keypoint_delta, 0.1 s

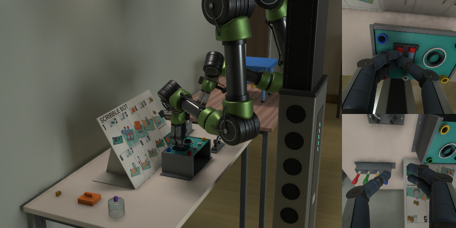R 116 625 1910, -29 95 9, -30 0 -95, 30, tips 0 -24 146, 12 23 146, -12 23 146. L 19 701 1708, 0 100 0, 43 0 90, 0, tips 0 5 145, 12 -8 146, -12 -7 147. Base. Camera 1579, -1 32 95, 100 2 0

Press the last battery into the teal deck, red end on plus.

R500500500498500496501500505t500500500i500500500m500500500 L500508500500500500500500500t500496498i500503498m500505498 B500500500
